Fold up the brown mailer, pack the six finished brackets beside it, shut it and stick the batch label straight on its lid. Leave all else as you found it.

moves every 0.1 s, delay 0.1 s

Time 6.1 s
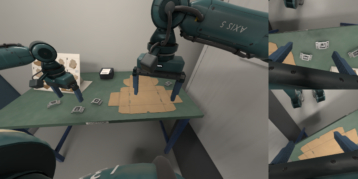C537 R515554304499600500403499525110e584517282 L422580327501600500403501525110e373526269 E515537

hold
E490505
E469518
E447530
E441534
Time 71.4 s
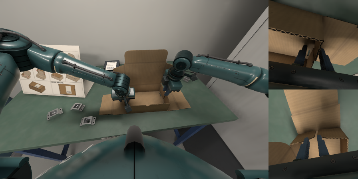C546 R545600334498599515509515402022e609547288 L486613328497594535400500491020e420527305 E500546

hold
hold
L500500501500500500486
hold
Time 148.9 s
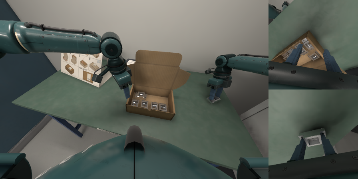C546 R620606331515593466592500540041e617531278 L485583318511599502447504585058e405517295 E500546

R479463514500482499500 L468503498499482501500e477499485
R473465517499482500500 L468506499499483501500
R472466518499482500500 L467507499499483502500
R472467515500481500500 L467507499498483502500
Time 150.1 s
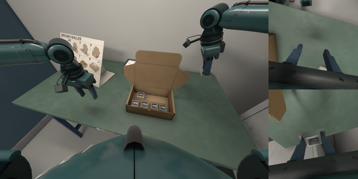C546 R585563337536593489530499595041e607510281 L442586315502600501402502519058e378521271 E500546

R469472477500482500500e495477489 L472490493499484502500
R469471477500482500500e493473487 L483494496499490501500
R469471477499482500500e490472486
R470474478499482500500e490476488 L500500500
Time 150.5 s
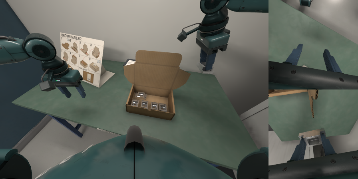C546 R569548326538593501498500600041e604499276 L432583313500600500400500500058e374522265 E500546

R471477479499482500500e492483491
R472481482500481500500e494491497 L500500500500500500500
R474486485500481500500e496496500
R477493489499482500500
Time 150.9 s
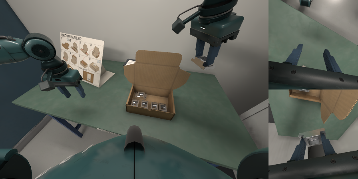C546 R558540319537592511473500596041e601494273 L432583313500600500400500500058e374522265 E500546

R478499493499482500500
R480506496500482500500
R482512499500482500500
R485518503500482501500
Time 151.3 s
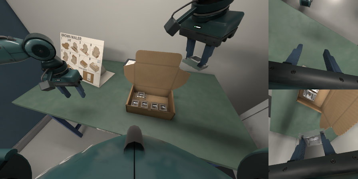C546 R549541316533592520448500585041e599494275 L432583313500600500400500500058e374522265 E500546

R487524506500481501500
R489531510500481500500
R490536513500482500500e501514511
R491540515500482500500e502516512
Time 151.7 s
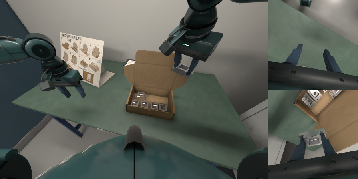C546 R543553320526593528426501567041e600499280 L432583313500600500400500500058e374522265 E500546

R492542516500481500500e503519513
R493544516500481501500e504521512
R493544516500481501500 L500500500
R494544515500482500500
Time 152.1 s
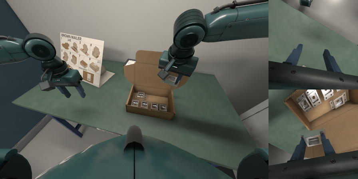C546 R540572326516593533410500543041e601509286 L432583313500600500400500500058e374522265 E500546

R494544514501483500500
R495546511501487500500
R497548508500492500500e496522512
R499545506e495519511
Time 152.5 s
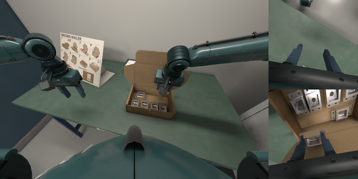C546 R537595332508593536402501521041e600519291 L432583313500600500400500500058e374522265 E500546

R500540503e495519510
R500531501e495516508
R500522500e497512505
R500511500e500506502
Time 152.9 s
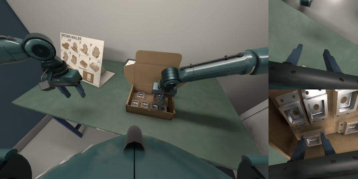C546 R537608333508593536402501520041e598526295 L432583313500600500400500500058e374522265 E500546

R500503500e499501501
hold
hold
R500502500500499500513
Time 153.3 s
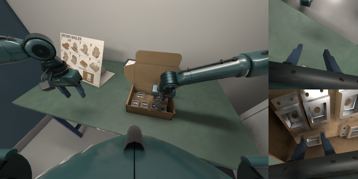C546 R537610333508593537402501520041e598526295 L432583313500600500400500500058e374522265 E500546

hold
hold
hold
R501499500
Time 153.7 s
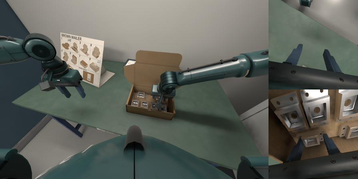C546 R537610333508593537402501519054e598527295 L433583313500600500400500500058e374522265 E500546

R501487500
R500472500
R500461499
R500457497499500500504e507478488
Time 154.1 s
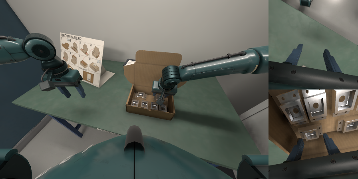C546 R537600333508593537402501519054e600522292 L432583313500600500400500500058e374522265 E500546

R500467486496498501500e508481487
R500480472492496501500
R502490461489495501500
R503496455487494501500
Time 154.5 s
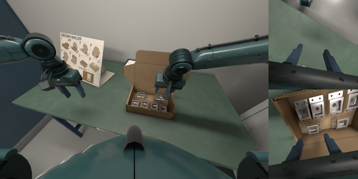C546 R537589322505596527401501514058e604516287 L432583313500600500400500500058e374522265 E500546

R503496453486493501500e512498488
R502493453486493501500e510496488
R499487455486493501500e508496490
R497483460487493501500e505494492
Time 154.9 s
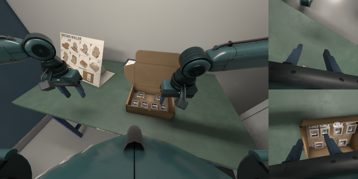C546 R538585302501600508400501503058e609515282 L432583313500600500400500500058e374522265 E500546

R498488476491496501500
R499496492
hold
hold
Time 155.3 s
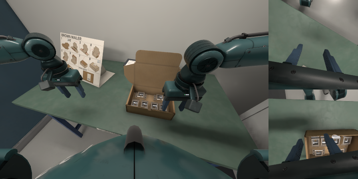C546 R537582295500600500400500500058e610514280 L432583313500600500400500500058e374522265 E500546

hold
R500500500
R500499500 L500499500
hold
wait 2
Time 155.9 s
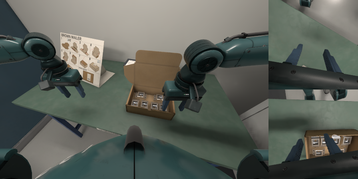C546 R537582295500600500400500500058e610514280 L432583313500600500400500500058e374522265 E500546

B498502498
B490508490
B480516477
B471524466
B465529459
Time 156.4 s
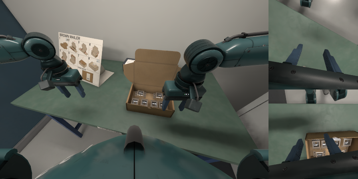C546 R537582295500600500400500500058e609514277 L432583313500600500400500500058e373522265 E500546

B464530458
B467528460
B473523468
B482515479
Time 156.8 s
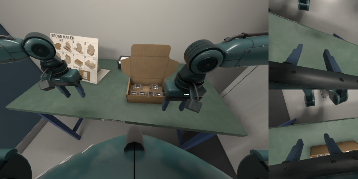C546 R537582296500600500400500500058e610514281 L433583313500600500400500500058e374522265 E500546

B493505491
hold
hold
hold
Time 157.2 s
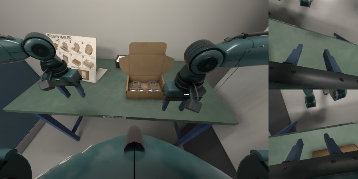C546 R537582295500600500400500500058e609514280 L432583313500600500400500500058e374522265 E500546

hold
hold
hold
R499502515501493501472 L508498511503507497472
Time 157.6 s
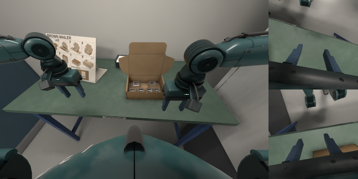C546 R537582295500600500400500500058e610514280 L432583313500600500400500500058e374522265 E500546

R499504530502485503500 L516496522505514495500
R500503537503482503500 L519496526506516494500
R501499536503482503500 L518496526506516493500
R502494534503481503500e500503502 L516498527506516493500
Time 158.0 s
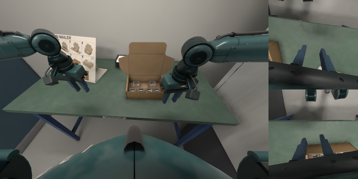C546 R537583310495600502403496475030e609518283 L440581323510599507403508523030e377522270 E500546

R504489534504481503500 L515500528506516493500
R506484533504482504500 L514502528506516494500
R507481531503482504500 L514503529507516494500
R508479530503481503500 L513505529507516493500e508504512
